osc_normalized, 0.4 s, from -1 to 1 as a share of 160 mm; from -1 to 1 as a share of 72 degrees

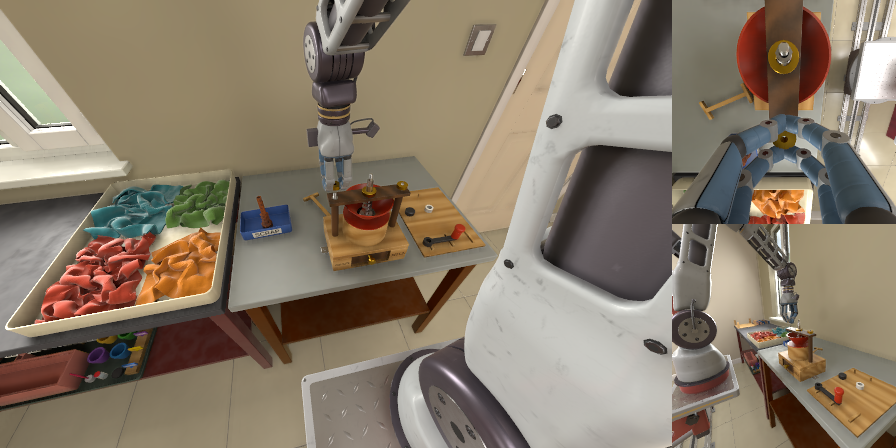R 730 86 253, 0 0 -100, -100 -2 0, 0, tips 20 -1 145, 18 4 145, -18 3 145, -18 -3 145. Camera 304 174 583, 67 -14 -73, -21 -98 0

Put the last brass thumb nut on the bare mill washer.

[0.000, 0.000, -0.051, 0.000, 0.000, 0.000, 1.00, 0.000, 0.000, 0.000, 0.000, 0.000, 0.000, 0.000, 0.000, 0.000, 0.000, 0.000, 0.000]
